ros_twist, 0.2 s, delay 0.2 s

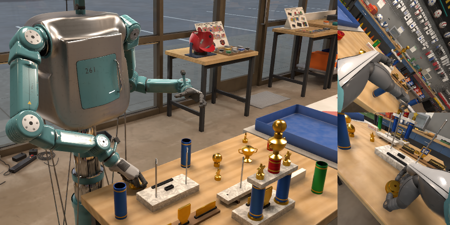R 352 -41 -1, -2 37 -93, 100 5 0, 29, tips 17 17 107, 16 77 108, 6 45 63. L 323 328 247, 25 -97 4, -96 -24 14, 96, tips 15 12 123, 21 -106 124, 4 -106 125. Base. Camera 1222 -909 781, -59 72 -36, 77 64 1

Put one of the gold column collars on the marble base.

right_twist: {linear: {x: 0.000, y: -0.003, z: 0.051}, angular: {x: 0.00, y: 0.00, z: 0.00}}
right_gripper: {position: 0.014}
right_thumb: {thumb_x: 0.000, thumb_y: 0.000, thumb_z: 0.000}
right_index: {index_x: 0.000, index_y: 0.000, index_z: 0.000}
right_middle: {middle_x: 0.000, middle_y: 0.000, middle_z: 0.000}
left_twist: {linear: {x: 0.000, y: 0.000, z: 0.000}, angular: {x: 0.00, y: 0.00, z: 0.00}}
left_gripper: {position: 0.096}
left_thumb: {thumb_x: 0.000, thumb_y: 0.000, thumb_z: 0.000}
left_index: {index_x: 0.000, index_y: 0.000, index_z: 0.000}
left_middle: {middle_x: 0.000, middle_y: 0.000, middle_z: 0.000}
cmd_vel: {linear: {x: 0.000, y: 0.000}, angular: {z: 0.00}}
